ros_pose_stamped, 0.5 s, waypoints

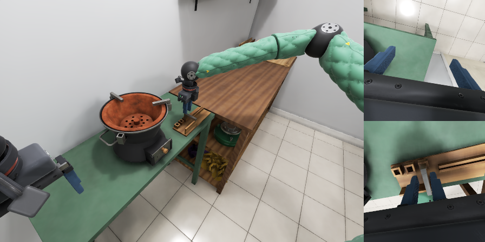R 871 -193 87, 0 1 -100, 12 -99 -1, 24. L 674 407 282, 0 0 -100, -12 99 0, 110. Base. Camera 443 329 595, 50 -57 -66, -72 -69 6
right_pose: {position: {x: 0.8712, y: -0.1934, z: 0.0868}, orientation: {x: -0.998, y: -0.061, z: 0.002, w: 0.004}}
right_gripper: {position: 0.0237}
left_pose: {position: {x: 0.6745, y: 0.4072, z: 0.2823}, orientation: {x: 0.062, y: -0.998, z: 0.001, w: 0.001}}
left_gripper: {position: 0.1100}
base: {forward: 0.0000, left: 0.0000, turn_left: 0.000}

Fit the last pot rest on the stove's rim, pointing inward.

right_pose: {position: {x: 0.8724, y: -0.1920, z: 0.0638}, orientation: {x: -0.998, y: -0.061, z: 0.000, w: -0.001}}
left_pose: {position: {x: 0.6745, y: 0.4072, z: 0.2824}, orientation: {x: 0.062, y: -0.998, z: 0.000, w: 0.001}}
base: {forward: 0.0000, left: 0.0001, turn_left: 0.000}
